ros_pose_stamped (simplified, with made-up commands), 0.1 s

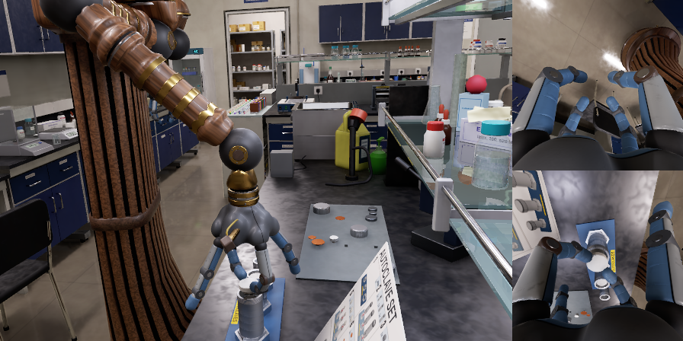R 314 -767 146, 0 0 -100, -46 89 0, 33, tips 0 -26 163, 124 0 174, 0 27 163, -116 0 177. L -56 635 284, 0 0 -100, 90 -43 0, 60, tips 0 40 179, 39 0 178, 0 -39 178, -39 0 178. Base. Camera 307 -1538 606, 4 96 -27, 100 -6 -4
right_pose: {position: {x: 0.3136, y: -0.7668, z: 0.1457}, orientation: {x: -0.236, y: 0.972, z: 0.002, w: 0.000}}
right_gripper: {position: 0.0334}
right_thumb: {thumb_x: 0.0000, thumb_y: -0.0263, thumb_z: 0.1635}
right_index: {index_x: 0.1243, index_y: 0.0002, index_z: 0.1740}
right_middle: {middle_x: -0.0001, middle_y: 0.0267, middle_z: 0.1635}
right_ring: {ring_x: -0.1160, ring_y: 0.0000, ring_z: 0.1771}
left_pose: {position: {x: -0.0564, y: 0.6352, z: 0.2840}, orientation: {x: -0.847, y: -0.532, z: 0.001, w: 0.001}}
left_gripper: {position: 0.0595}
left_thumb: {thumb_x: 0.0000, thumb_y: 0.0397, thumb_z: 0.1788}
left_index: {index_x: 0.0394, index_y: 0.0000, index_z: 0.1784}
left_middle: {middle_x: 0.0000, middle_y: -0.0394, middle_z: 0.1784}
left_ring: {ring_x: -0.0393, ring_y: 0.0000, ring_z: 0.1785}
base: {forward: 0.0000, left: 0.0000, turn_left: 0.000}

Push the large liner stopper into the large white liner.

right_pose: {position: {x: 0.3138, y: -0.7665, z: 0.1461}, orientation: {x: -0.236, y: 0.972, z: 0.001, w: 0.000}}
right_gripper: {position: 0.0184}
right_thumb: {thumb_x: 0.0000, thumb_y: -0.0124, thumb_z: 0.1535}
right_index: {index_x: 0.1295, index_y: 0.0002, index_z: 0.1704}
right_middle: {middle_x: 0.0014, middle_y: 0.0057, middle_z: 0.1492}
right_ring: {ring_x: -0.1156, ring_y: 0.0000, ring_z: 0.1773}
left_pose: {position: {x: -0.0564, y: 0.6350, z: 0.2842}, orientation: {x: -0.847, y: -0.532, z: 0.001, w: 0.002}}
left_gripper: {position: 0.0594}
left_thumb: {thumb_x: 0.0000, thumb_y: 0.0395, thumb_z: 0.1784}
left_index: {index_x: 0.0398, index_y: 0.0000, index_z: 0.1786}
left_middle: {middle_x: 0.0000, middle_y: -0.0398, middle_z: 0.1786}
left_ring: {ring_x: -0.0397, ring_y: 0.0000, ring_z: 0.1786}
